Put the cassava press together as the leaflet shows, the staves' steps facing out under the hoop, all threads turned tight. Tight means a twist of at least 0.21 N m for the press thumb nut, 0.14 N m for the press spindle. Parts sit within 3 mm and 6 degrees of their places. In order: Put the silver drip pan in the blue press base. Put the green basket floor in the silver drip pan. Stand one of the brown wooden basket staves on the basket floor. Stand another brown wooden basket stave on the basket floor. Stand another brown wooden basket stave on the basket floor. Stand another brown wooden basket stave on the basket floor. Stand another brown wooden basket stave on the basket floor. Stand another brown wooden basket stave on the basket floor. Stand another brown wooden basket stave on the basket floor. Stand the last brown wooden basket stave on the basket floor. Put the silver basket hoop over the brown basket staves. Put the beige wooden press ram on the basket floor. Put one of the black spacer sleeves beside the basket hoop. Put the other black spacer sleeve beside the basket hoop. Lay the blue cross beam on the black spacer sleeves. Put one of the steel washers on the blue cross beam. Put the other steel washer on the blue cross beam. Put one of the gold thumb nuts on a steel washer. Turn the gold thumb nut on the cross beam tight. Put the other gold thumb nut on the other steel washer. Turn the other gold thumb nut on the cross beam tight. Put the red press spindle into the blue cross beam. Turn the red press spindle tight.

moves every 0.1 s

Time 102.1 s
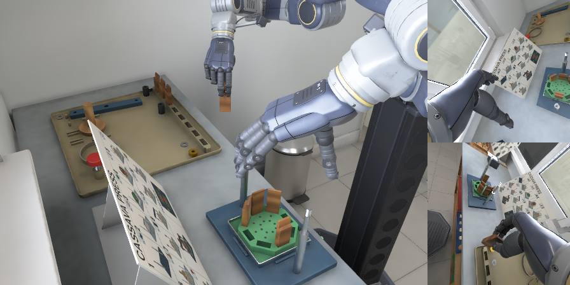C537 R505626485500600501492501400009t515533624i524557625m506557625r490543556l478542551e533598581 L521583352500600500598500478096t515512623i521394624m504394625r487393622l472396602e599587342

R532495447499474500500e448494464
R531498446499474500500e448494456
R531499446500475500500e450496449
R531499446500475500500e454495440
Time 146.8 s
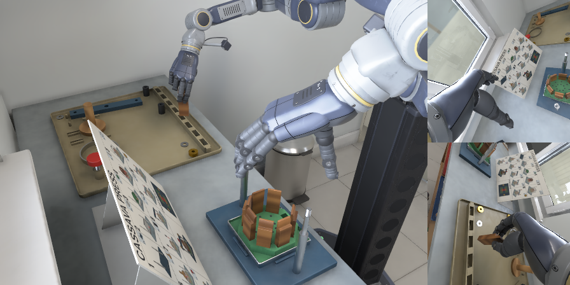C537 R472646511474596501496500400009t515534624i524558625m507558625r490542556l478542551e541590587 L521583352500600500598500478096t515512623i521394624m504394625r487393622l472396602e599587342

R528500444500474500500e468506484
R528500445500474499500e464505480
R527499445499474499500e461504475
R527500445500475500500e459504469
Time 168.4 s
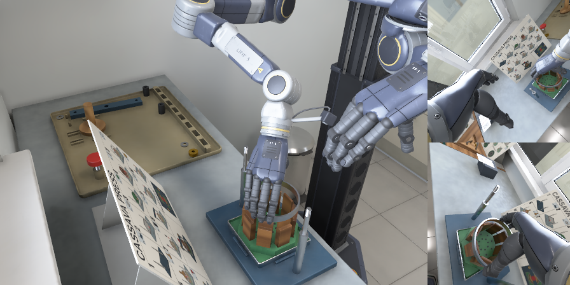C537 R527645401500600500472500404096t516480618i522608622m504607625r487603622l472602603e483571483 L552583362500600500599500514096t515512623i521394624m504394625r487393622l472396602e628586380

R500499502
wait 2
R500500500499500501500t498507502r500499501
R500501499499500502500
R500503500499500502500
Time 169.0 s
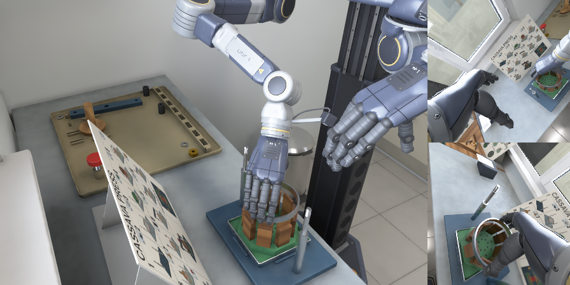C537 R527646400499600499472499404096t516480618i521608622m504607625r487603622l472602603e483572482 L552583362500600500599500514096t515512623i521394624m504394625r487393622l472396602e628586380

R500504501
R500506501
R500508501
R500509502
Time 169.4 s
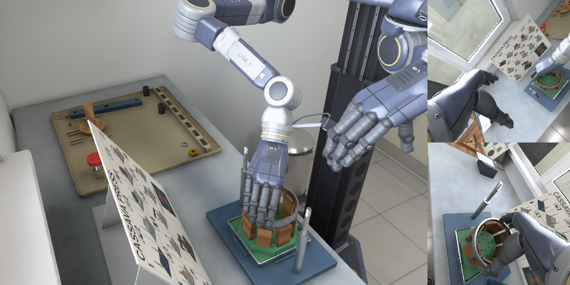C537 R526649400498600499472498404096t516480618i521608622m504607625r487603622l472602603e483574482 L552583362500600500599500514096t515512623i521394624m504394625r487393622l472396602e628586380

R501508502
hold
hold
R500499502
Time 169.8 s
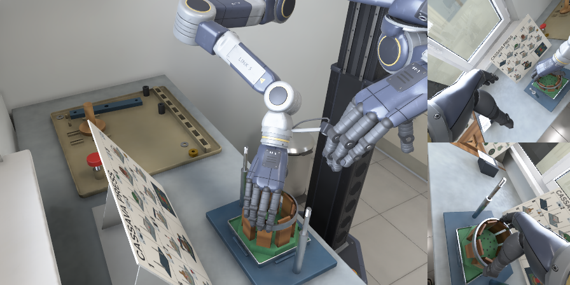C537 R526651400498600499472498404096t516480618i521608622m504607625r487603622l472602603e483575481 L552583362500600500599500514096t515512623i521394624m504394625r487393622l472396602e628586380

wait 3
R500500501t499504502i500496502m500496501
Rt499500500i500499500m500500501r500500501
Rt501498499i500501499m500502499r500502500l500502499
Rt501497498i500503498m500503498r500503499l500503498
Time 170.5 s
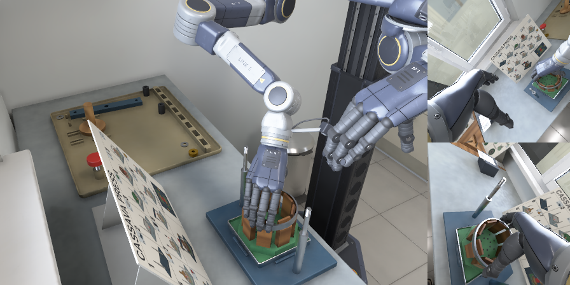C537 R526651400498600499472498404096t516477617i522610622m504608625r487604623l472604603e483575481 L552583362500600500599500514096t515512623i521394624m504394625r487393622l472396602e628586380

Rt503497498i500504497m500504497r500504498l500504497
Rt500497498i500504498m500504498r500504498l500504497
R501492502t499499499i500504497m500507496r500508496l500507496e502492499
R501485502t498502501i499504498m500507496r500509495l499511492
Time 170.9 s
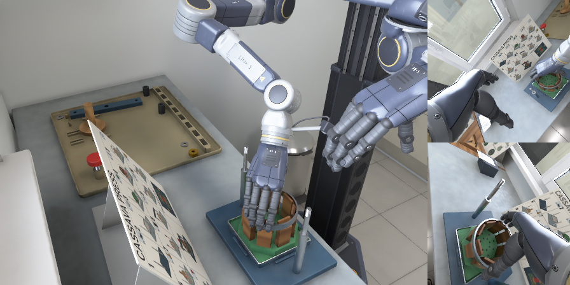C537 R526649400498600498472498404096t516475615i522614619m504615621r487611619l473608600e484574481 L552583362500600500599500514096t515512623i521394624m504394625r487393622l472396602e628587379

R500481501r500508495l499508494
R499482501t499501501m500502498r500505497l499505496
R500489502
Rl500501499
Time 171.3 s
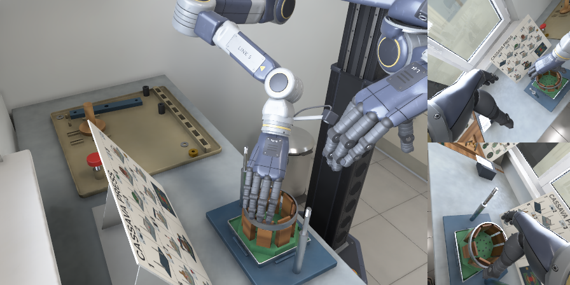C537 R526644400498600498472498404096t515476617i521617618m504618618r487618615l472615594e483570482 L552583362500600500599500514096t515512623i521394624m504394625r487393622l472396602e628587379

Ri500501500
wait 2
Rt500501501i501498501m500499501r500499500
Rt500504503i502494504m501496503r500477504l501492506
Rt501508505i502491506m502492505r501439491l503460513
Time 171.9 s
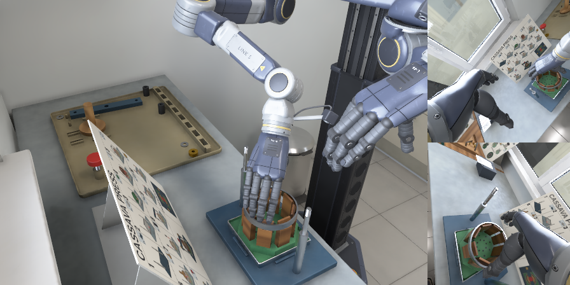C537 R526644400498600499472498404096t515478619i522614620m505616620r487602618l472610598e483570482 L552583362500600500599500514096t515512623i521394624m504394625r487393622l472396602e628587379

Rt501510505i502490505m502490505r502429463l506431494
Rt500508503m501492504r502453452l506436463
Rr502483466l504468457
Rr501497487l502493474
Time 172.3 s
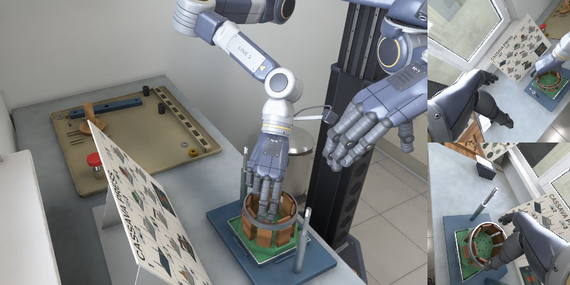C537 R526644400498600499472498404096t515488623i524606624m506606625r490540572l478539566e483570482 L552583362500600500599500514096t515512623i521394624m504394625r487393622l472396602e628587379

Rr501499496l500500493
Rr500500495l501500495
Rr500500498l501500498
Rr500500498l501500498
Rr500500499l500500499
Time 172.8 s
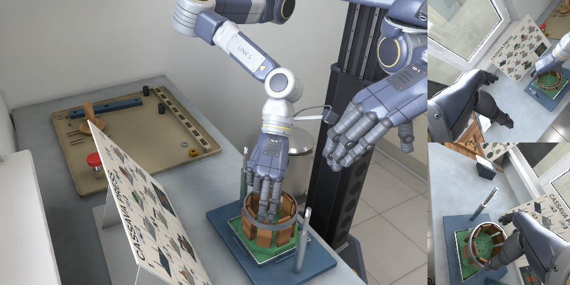C537 R526644400498600499472498404096t515488623i524606624m506606625r490540567l479538561e483570482 L552583362500600500599500514096t515512623i521394624m504394625r487393622l472396602e628587379

R500496505t500515502i500487502m500491500
R498491511500501500500t500518502i500483502m500488500
R495483520t500516501i500486501m500488500
R493474531500501500500t500512500i500489500m500488500e487478522
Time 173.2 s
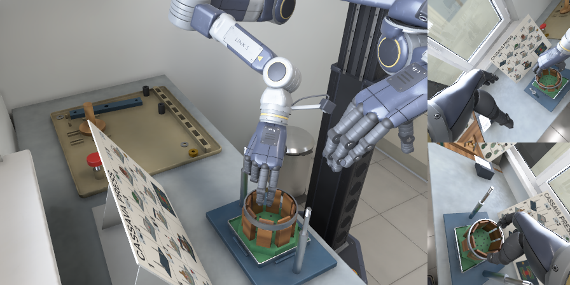C537 R525638406498600499471498404071t515506624i524589626m506593625r490540567l479539560e481568486 L552583361500600500599500514096t515512623i521394624m504394625r487393622l472396602e628587379

R487469540500502500500t500513500i500490500m500488500e484472532
R480469546500503500500t500509500i500489500m500488500e481474542
R472474548501503500500i500489500m500488500e480481550
R465483548501503500500t500503500i500495500m500490500e480487557
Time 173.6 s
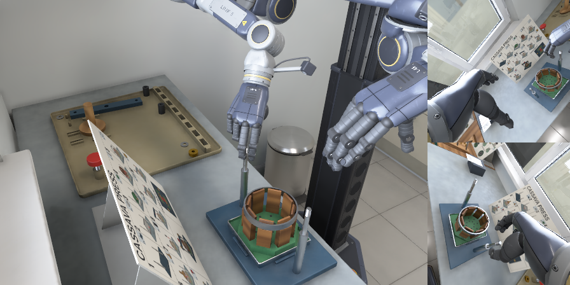C537 R514626426497600498467498406046t515516624i524575626m506578625r490540567l479539560e472557504 L552583362500600500599500514096t515512623i521394624m504394625r487393622l472396602e628587379

R459491547501504499500i500496500m500495500e479505563
R455496544501504499500t500503500m500497500
R453500543501503499500t500500499m501500500
R453500543500503500500t500505499i500497499m500497499r500500499l500501499e496520569
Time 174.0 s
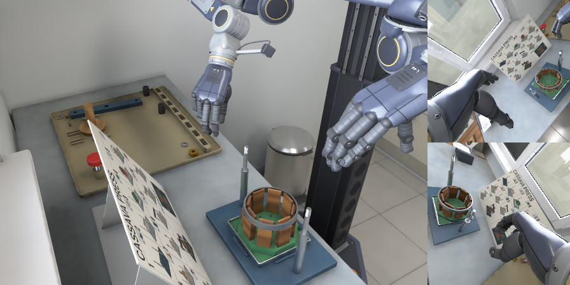C537 R494625444498600499462499408040t515518624i524573626m506574625r490540567l479539560e465559533 L552583362500600500599500514096t515512623i521394624m504394625r487393622l472396602e628587379

R454500543500504500500t500502500i500500499m500499500e501532567
R454500543500504500500t500504500i500499500m500498500e509529564
R453500542500503500500t500500501i500502501m500501501e517515559
R453500542501503500500i500501500
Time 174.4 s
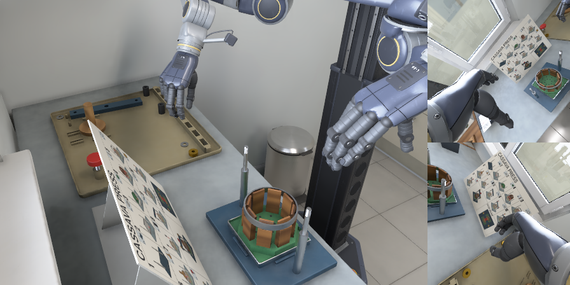C537 R473625463498600499457498410037t515521624i524573626m506573625r490540566l479540559e469570562 L552582362500600500599500514096t515512623i521394624m504394625r487393622l472396602e628587379

R454500542501504500500i500501500m500501500
R454501541500504500500e523509538
R452503541500503500500e522509532
R451505540500503500500e518511523
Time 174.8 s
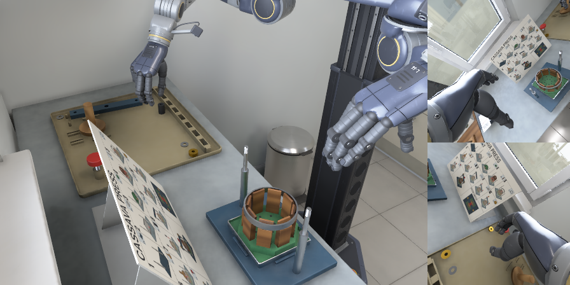C537 R452626481499600499452499412038t515521625i524573626m506573625r490540566l479540559e479574580 L552583362500600500599500514096t515512623i521394624m504394625r487393622l472396602e628587379

R451508538500504500500e513515516
R450510536501504500500e507516510
R450513534501503500500e502515502
R450516532500503500500e500516500
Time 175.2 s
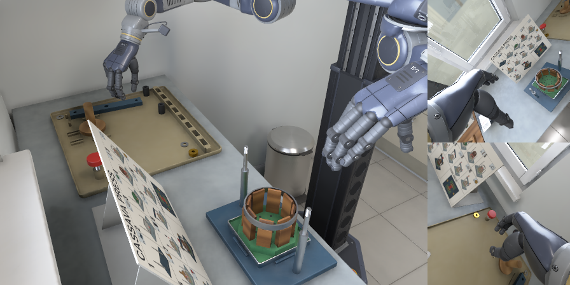C537 R430631496500600500447500415038t515521625i524573626m506573625r490540566l479540559e483580585 L552583362500600500599500514096t515512623i521394624m504394625r487393622l472396602e628587379

R449516531500503501500e497516496
R449516530500503501500e492515490
R449517530501503500500
R450518530501504500500
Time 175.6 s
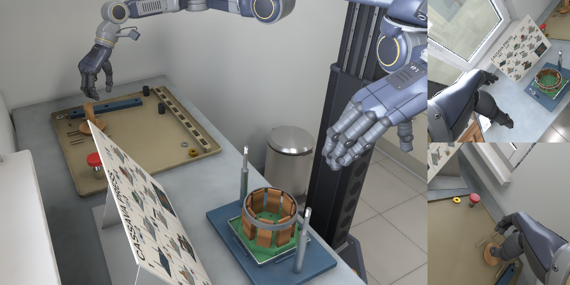C537 R406639509501600500443500418038t515521625i524573626m506573625r490540566l479540559e480587581 L552582362500600500599500514096t515512623i521394624m504394625r487393622l472396602e628587379

R455516527500504501500
R464515523e487508481
R476515515
R489516507500501501500
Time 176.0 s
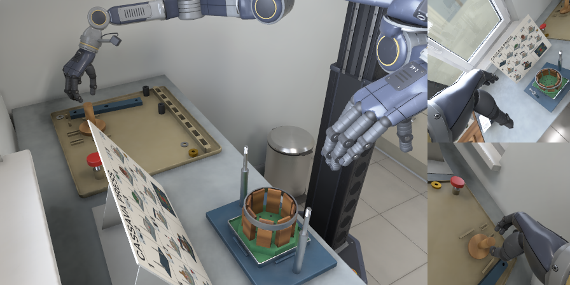C537 R392647517500600499441500419038t515521625i524573626m506573625r490540566l479540559e475592573 L552582362500600500599500514096t515512623i521394624m504394625r487393622l472396602e628587379

R498512502
R500504500
R501500500
hold
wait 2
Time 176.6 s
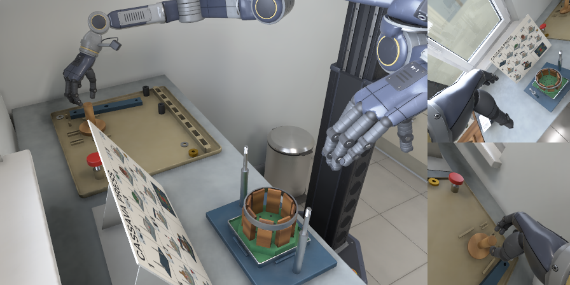C537 R392649517500600499440499420038t515521625i524573626m506573625r490540566l479540559e475594572 L552582362500600500599500514096t515512623i521394624m504394625r487393622l472396602e628587379

hold
hold
R502499500
hold
R501500500
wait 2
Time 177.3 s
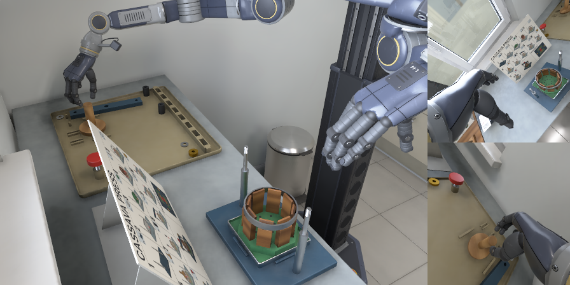C537 R392649517500600499440499420038t515521625i524573626m506573625r490540566l479540559e475594572 L552582362500600500599500514096t515512623i521394624m504394625r487393622l472396602e628587379

R502506501501500500500
R503513501t500505500i500495500m500496500
R502517500t500506500m500495500
R501515500t500506500i500494500m500495500
